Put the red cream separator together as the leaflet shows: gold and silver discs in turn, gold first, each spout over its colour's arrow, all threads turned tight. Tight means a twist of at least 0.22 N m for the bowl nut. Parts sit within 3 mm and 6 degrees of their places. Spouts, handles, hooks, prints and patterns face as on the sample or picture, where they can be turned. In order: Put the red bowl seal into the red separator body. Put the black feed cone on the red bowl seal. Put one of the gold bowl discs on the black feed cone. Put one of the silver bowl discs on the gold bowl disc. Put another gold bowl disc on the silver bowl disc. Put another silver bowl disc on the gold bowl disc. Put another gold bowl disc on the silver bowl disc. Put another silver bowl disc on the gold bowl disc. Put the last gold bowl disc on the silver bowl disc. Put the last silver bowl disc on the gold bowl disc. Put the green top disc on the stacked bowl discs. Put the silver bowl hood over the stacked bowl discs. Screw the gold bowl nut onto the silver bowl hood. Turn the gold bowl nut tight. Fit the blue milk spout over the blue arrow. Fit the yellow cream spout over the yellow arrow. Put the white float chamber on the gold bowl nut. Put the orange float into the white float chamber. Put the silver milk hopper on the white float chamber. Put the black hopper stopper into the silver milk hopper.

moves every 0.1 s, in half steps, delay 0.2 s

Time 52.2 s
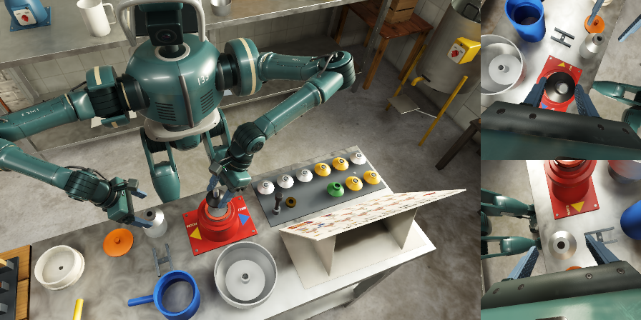C554 R431703356547587517535499406092e337647375 L481689357457586473447500585054e563627417

Re501530503 L500534500e499538502
R499500502e501528503 L500528500e501536503
Re500524500 L500524500e500528500
Re501516498 L500518500e500518500
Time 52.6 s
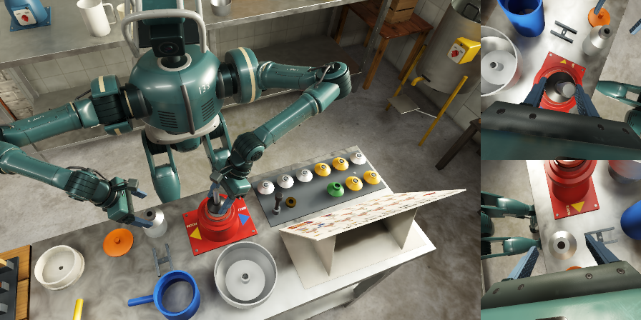C554 R431703356547587517535499406092e337653375 L481697357457586473447500585054e562635417

L500512500e500512500
R500502500
L500502500
hold
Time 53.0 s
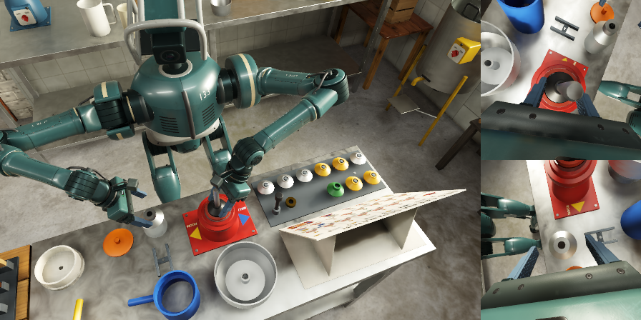C554 R431703356547587517534499406092e336657376 L481701357457586473447500585054e563640417

hold
L500500500500500500520
hold
L500498500
hold
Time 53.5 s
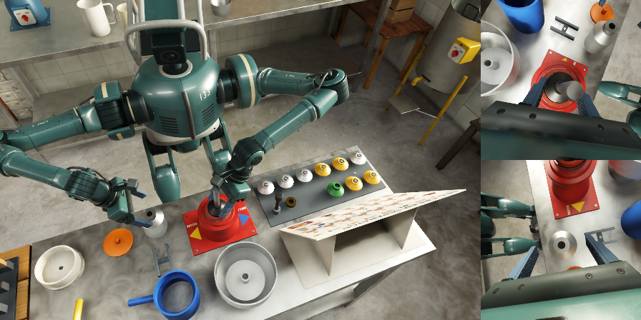C554 R431703356547587517535499406092e336657376 L481701357457586473447500585060e563640417

L500500500
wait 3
L500498500
R500502500 L500494500
Re501490498 L500488500e498488499
Re501482498 L500482500e498480499
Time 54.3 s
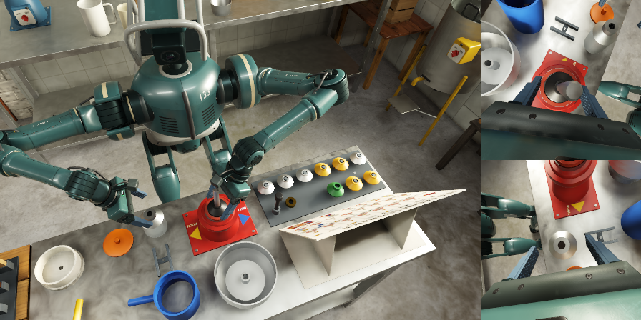C554 R431703356547587517535499406092e336657376 L481701357457586473447500585074e563640417

R500502500e501480498 L500478500e498476499
Re501478498 L500474500e498472499
Re501474496 L500468500e499466497
Re501472496 L500464500e499462497
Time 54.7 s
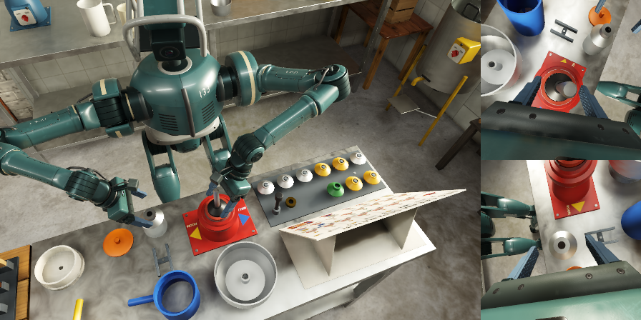C554 R431703356547587517535499406092e337654376 L481697357457586473447500585074e562636417

R500502500e502468497 L500462500e500462500
Re503468495 L500460500e500462500
Re504468493 L500458500e500458500
Re504466493 L500460500e498458499
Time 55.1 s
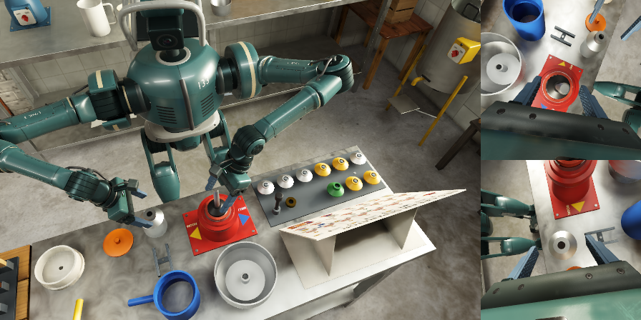C554 R431703356547587517535500406092e337646375 L481688357457586473447500585074e563626417

R498502499e504466493 L500462500e498460499
Re506470494 L500464500e500462500
Re506472492 L500466500e500466500
Re506474492 L500470500e500470500
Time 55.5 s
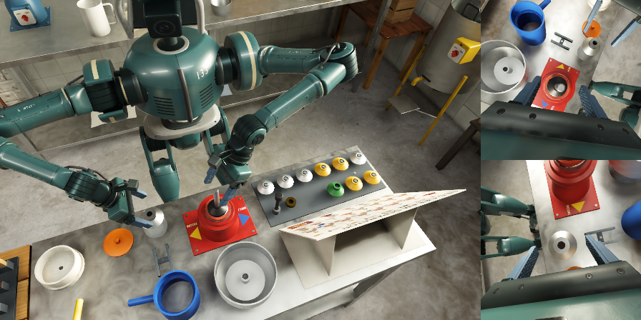C554 R431703356547587517535500406092e337640374 L481680357457586473447500585074e562619417

Re504480493 L500476500e500476500
R501498498e503486495 L500480500e500482500
Re502490497 L500486500e500486500
R500498500 L500492500
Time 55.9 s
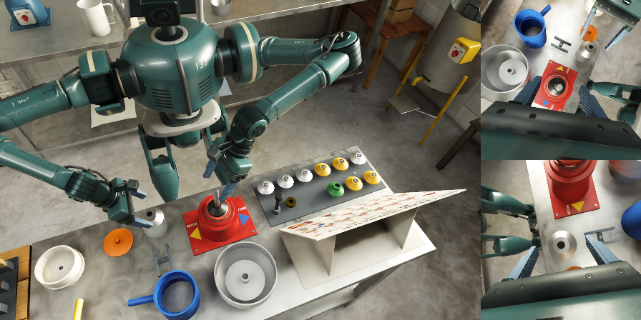C554 R431703356547587517535499406092e339634372 L481673357457586473447500585074e563611417

hold
hold
hold
hold
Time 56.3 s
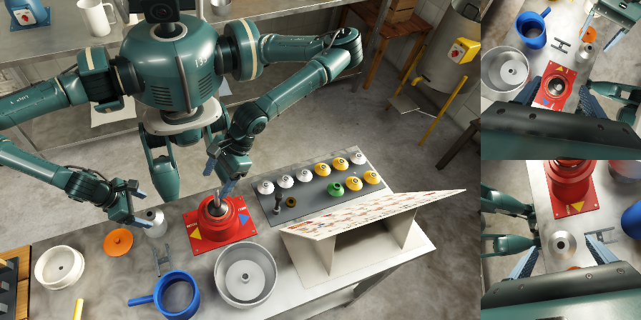C554 R431703356547587517535499406092e339633372 L481671357457586473447500585074e562610417

L506500499499500497500
L517500497499498494500
L528502495499498494500
L538502494498498492500e504486515
L549502492498496489500e503476521
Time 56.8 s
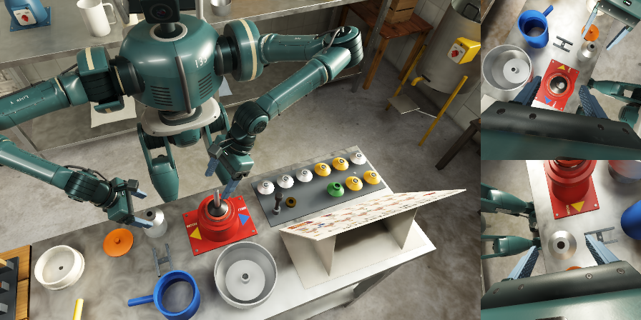C554 R431703356547587517535499406092e339633372 L484671356460587472446502584074e563609418

L559500492497494486500e504474527
L572498493497494483500e504476529
L584496494498492482500e507472536
L594494496498490482500e505470542
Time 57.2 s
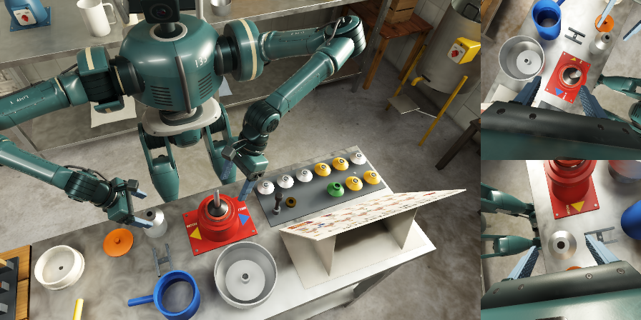C554 R431703356547587517535499406092e339633372 L495672355469590469444508582074e564605422

L603490502496490481500e506472548
L609486506497490479500e506472552
L616482514499488480500e505472557
L624480521500486483500e506476562
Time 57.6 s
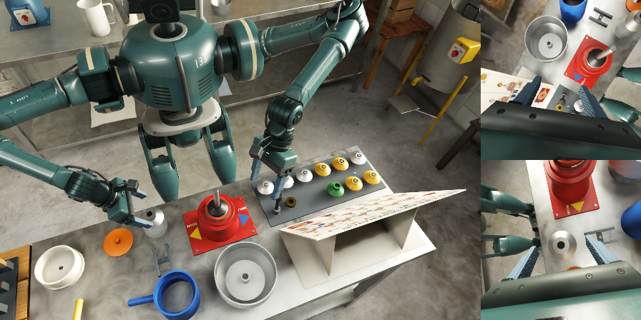C554 R431703356547587517535499406092e339633372 L517670354484592465440519578074e565599432

L627478530500486483500e506478567
L627478540501484484500e503482570
L623480550502484487500e502488572
L619482559502486489500e503496574
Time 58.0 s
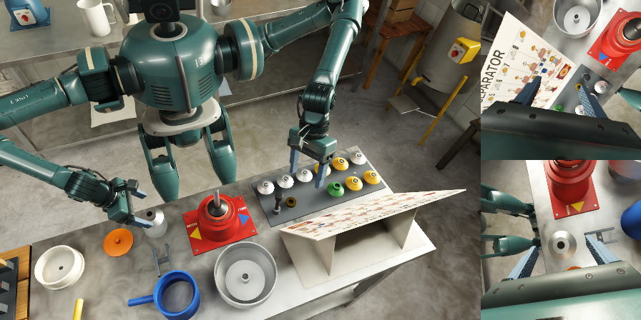C554 R431703356547587517535499406092e339633372 L544665360500593464435527571074e567594446

L615486569503486492500e504502575
L605494573503486495500e503508574
L596502579504488498500e502514572
L580512581506490502500e503522570
